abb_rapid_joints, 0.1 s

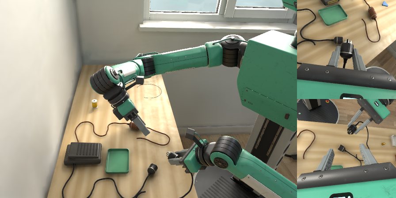R joints 71 41 -54 80 -68 106 -112, 610 -221 208, -35 54 -77, 47 81 36, 66. L joints 58 20 -63 103 -108 63 -7, 556 -107 117, 10 -73 -68, -98 -20 7, 31. Torso joints 564. Camera 1026 231 756, -57 -59 -57, -75 66 5
T_ROB_R: MoveAbsJ [70.8,40.8,-53.7,80.3,-67.5,105.9,-112.0], vmax, fine, tool0;
T_ROB_R: g_MoveTo 65.8;
T_ROB_L: MoveAbsJ [57.7,20.3,-62.8,103.1,-108.4,62.9,-6.9], vmax, fine, tool0;
T_ROB_L: g_MoveTo 30.5;
Set_torso [563.7];

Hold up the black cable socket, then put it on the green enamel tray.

T_ROB_R: MoveAbsJ [76.1,38.6,-64.1,77.9,-67.7,107.3,-118.0], vmax, fine, tool0;
T_ROB_L: MoveAbsJ [59.6,20.9,-62.7,102.7,-105.4,66.0,-8.1], vmax, fine, tool0;
T_ROB_L: g_MoveTo 0.3;
Set_torso [564.5];
